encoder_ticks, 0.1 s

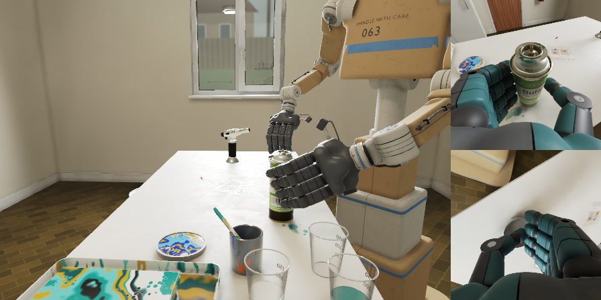R joints -48 35 121 40 -47 -18, 178 -376 60, 38 14 -91, 88 26 41, 0, tips 0 -9 178, 43 8 182, 14 8 182, -14 8 182, -43 8 182. L joints 29 5 48 73 -60 -2, 621 12 103, 33 -82 -47, -93 -37 0, 59, tips 0 52 180, 43 -32 183, 14 -33 183, -14 -32 183, -43 -32 183. Torso joints 643. Camera 1227 492 365, -62 -75 -22, -77 64 -1
1503,2447,3429,2499,1511,1847,0,0,-9,178,43,8,182,14,8,182,-14,8,182,-43,8,182,2378,2100,2589,2873,1362,2025,59,0,52,180,43,-32,183,14,-33,183,-14,-32,183,-43,-32,183,643

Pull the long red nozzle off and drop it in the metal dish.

1507,2440,3419,2500,1512,1836,0,0,8,170,43,-1,178,14,-1,178,-14,-6,175,-43,-1,178,2377,2100,2588,2874,1364,2021,44,0,36,178,43,-25,181,14,-25,181,-14,-25,181,-43,-25,181,643
